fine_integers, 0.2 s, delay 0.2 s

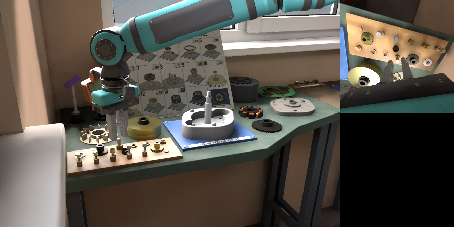R 850 -19 54, 0 0 -100, 61 79 0, 22. Base. Camera 611 690 396, 14 -92 -36, -99 -14 -1
85044,-1873,5428,-10058,-29760,0,2233,0,0,0

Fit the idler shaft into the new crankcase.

85032,-1880,4418,-10060,-29763,0,2233,-14,0,-1
